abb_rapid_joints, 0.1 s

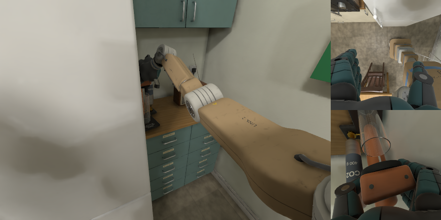R joints 76 27 35 -134 68 81, 888 -231 296, 67 37 -64, -25 93 27, 69, tips 0 -53 180, 43 42 183, 14 42 183, -14 42 183, -43 42 183. L joints 27 145 115 -30 93 -68, 281 339 459, 0 0 -100, 0 -100 0, 156, tips 0 97 180, 43 -93 183, 14 -93 183, -14 -93 183, -43 -93 183. Torso joints 565. Camera 105 -38 576, 77 -37 -52, -43 -90 0
T_ROB_R: MoveAbsJ [75.8,26.9,35.5,-134.2,68.3,80.7], vmax, fine, tool0;
T_ROB_R: g_MoveTo 69.2;
T_ROB_R: Set_thumb [0.0,-52.8,179.7];
T_ROB_R: Set_index [42.7,42.2,182.8];
T_ROB_R: Set_middle [14.2,42.1,182.8];
T_ROB_R: Set_ring [-14.2,42.1,182.8];
T_ROB_R: Set_little [-42.7,42.2,182.8];
T_ROB_L: MoveAbsJ [26.8,145.5,115.5,-29.5,92.8,-68.2], vmax, fine, tool0;
T_ROB_L: g_MoveTo 156.4;
T_ROB_L: Set_thumb [0.0,96.6,180.2];
T_ROB_L: Set_index [42.7,-93.4,183.4];
T_ROB_L: Set_middle [14.2,-93.4,183.4];
T_ROB_L: Set_ring [-14.2,-93.4,183.4];
T_ROB_L: Set_little [-42.7,-93.4,183.4];
Set_torso [565.0];

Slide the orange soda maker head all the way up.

T_ROB_R: MoveAbsJ [75.7,27.1,36.0,-134.1,68.2,80.5], vmax, fine, tool0;
T_ROB_R: g_MoveTo 55.2;
T_ROB_R: Set_thumb [0.0,-45.4,178.2];
T_ROB_R: Set_index [42.7,39.7,182.3];
T_ROB_R: Set_middle [14.2,39.6,182.3];
T_ROB_R: Set_ring [-14.2,39.6,182.3];
T_ROB_R: Set_little [-42.7,39.7,182.3];
T_ROB_L: MoveAbsJ [26.9,145.3,115.6,-29.6,92.8,-68.0], vmax, fine, tool0;
